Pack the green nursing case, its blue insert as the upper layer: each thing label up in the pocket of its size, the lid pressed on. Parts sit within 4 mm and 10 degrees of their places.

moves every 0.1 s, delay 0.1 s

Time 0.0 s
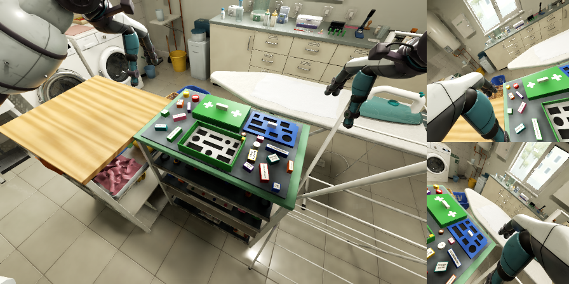C550 R595575349500600500516500599119t521486652i530630654m506630655e662574249 L450566384500600500485500401119t521513652i530370654m506370654e361566303

hold
Li499500500m500502500
Li497500500m500524498
Li494500500m500554482
Li493500499m502565454
Lm503546449
Lm502519465
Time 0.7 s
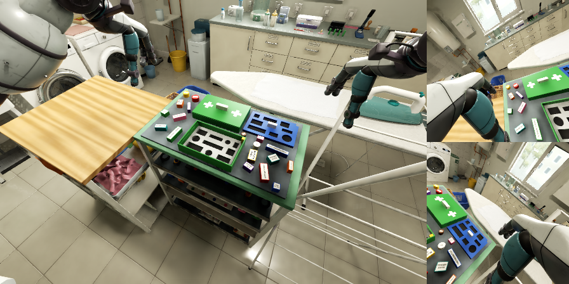C550 R595575349500600500516500599119t521486652i530630654m506630655e662574249 L450566384500600500485500401094t521514652i524372654m506427633e361566303

hold
Lm500501492
Li499501500
R498500497 L502500500t500497501i500504501
R496500491 L506500501t500493501i500506500
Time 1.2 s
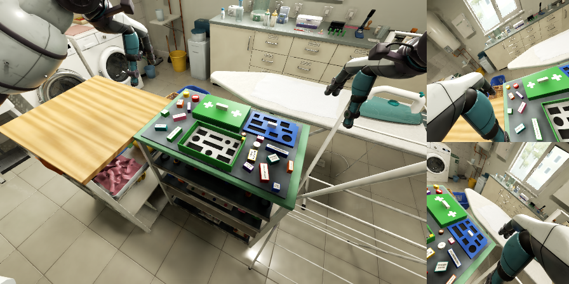C550 R595575349500600500516500599119t521486652i530630654m506630655e662574249 L450566384500600500485500401082t521514652i521377655m508446594e361566304

R494500488 L509500501t500490501i500507499
R494500487 L510500500t500490501i500507499
R496500491 L507500500t500490500i500508499
R498500496 Lt500490500i500509500
L500500501t500490500i500510500
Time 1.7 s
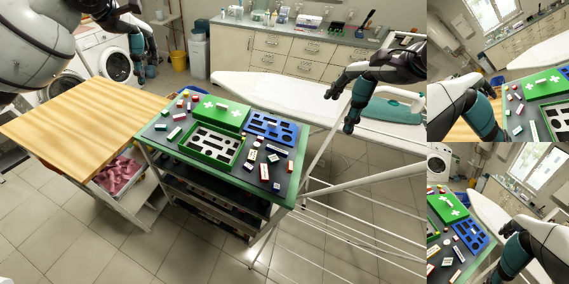C550 R592575344500600500516500599119t521486652i530630654m506630655e663573247 L454566384500600500485500401063t522500654i522389655m508446593e363567306

Lt500490500i500510500
Lt500490500i500510500
Lt500490500i500505500
L502499499t500490500i500505500
L507497498500502500500t500496500i500507500m500500499
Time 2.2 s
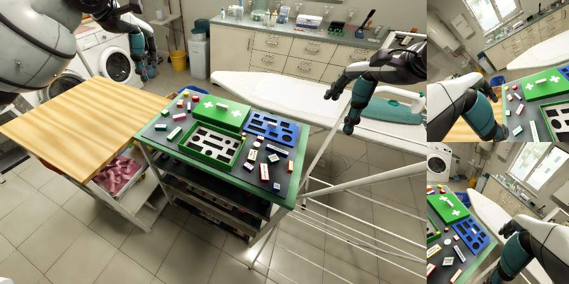C550 R592575343500600500516500599119t521486652i530630654m506630655e663573247 L454566384500600500485500401039t522484654i522403655m508446593e364567306

L515496497500505500500t500502500i499500500
L527497495500509500500t500500499i499500500
L540503492500513500500t500495499i500504499
L553514489500516500500t501482497i502518497m500500497
L562525488500519500500t500499500i500499500m500500501
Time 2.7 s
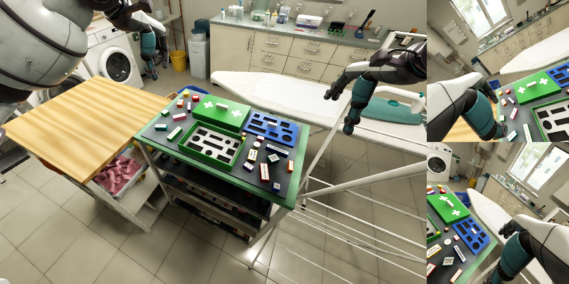C550 R592575343500600500516500599119t521486652i530630654m506630655e663573247 L466565382500600500472500404032t522479653i522407655m508446592e370569312

L566536487500521500500e530522517
L567543487500521499500m500500502e531525514
L567550486500521499500e534530511
L566554486500521499500e536532509
L567557486500521499500e538533507
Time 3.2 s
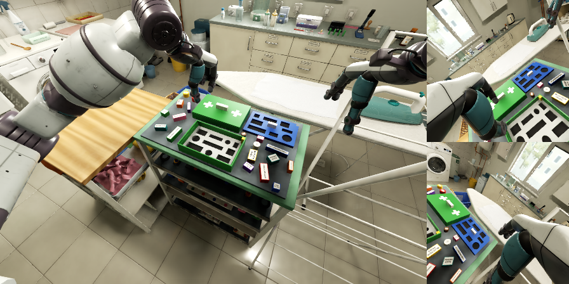C550 R592575343500600500516500599119t521486652i530630654m506630655e663573247 L501585374499600500438499422031t521478653i522407655m508446593e388581321

L567557487500521499500e540532506
L566555487500521499500e542529505
L561551487500519499500e540526503
L551544489501516499500e535522501
L540536492501513498500e527517500
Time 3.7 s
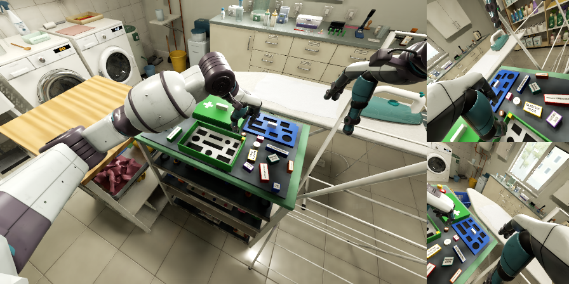C550 R592575343500600500516500599119t521486652i530630654m506630655e663573247 L537614366499600499413499451031t521478653i522406655m508446593e410597325

L526527494500508498500
L514516497500504499500
L505507500
hold
hold
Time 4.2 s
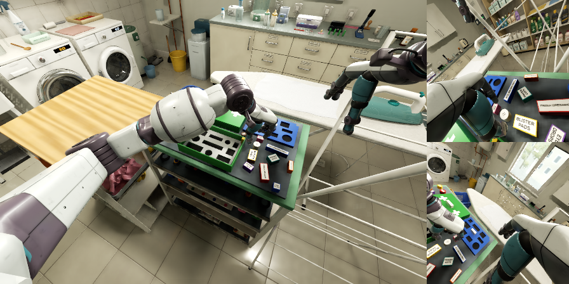C550 R592575343500600500516500599119t521486652i530630654m506630655e663573247 L550627363500600500407500464031t521478653i522406655m508446593e420602325

L500510499500501500500t500499500
L501519497t500495500i500504500
L501519497
L500512499t500496500i501505500
L500507500t500497500i501504500
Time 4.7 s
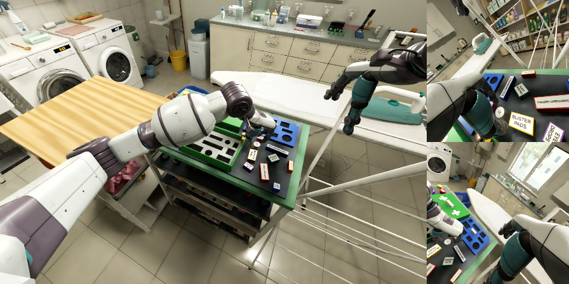C550 R592575343500600500516500599119t521486652i530630654m506630655e663573247 L550633362500600500406500465026t522474653i522409655m508446593e420605323

Lt500497500i501504500
L500501499t500497500i500504500
Lt500497500i500504500
Lt500497500i500504500
Lt499497500i500504500
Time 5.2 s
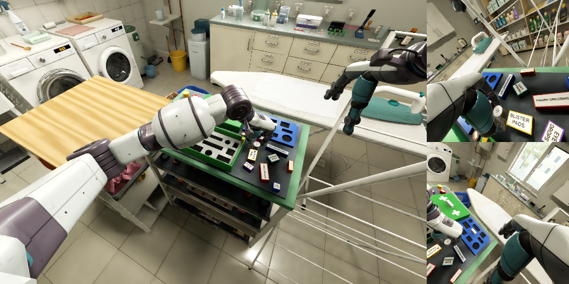C550 R592575343500600500516500599119t521486652i530630654m506630655e663573247 L550634362500600500406500465019t522470653i523415655m508446593e420606322

Lt499497500i500504500
L500499500t500497500i500504500
L500492500t500496500i500504500
L500483500t500496500i500504500
L498475500t500499500i500502500
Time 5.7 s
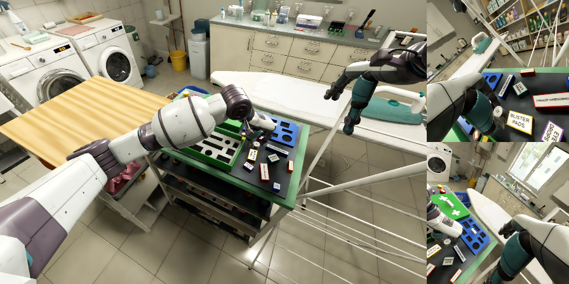C550 R592575343500600500516500599119t521486652i530630654m506630655e663573247 L550633362500600500406500465012t521466653i523420655m508446593e420605323

L494471499500501501500t501495499i501506498m500500497
L484476497499503503500t501491498i502510497m500501496
L473485494499506505500m500500496
L458493492499508508500t501489497i501510497m500500496
L446498489498510509500m500500496e463481496
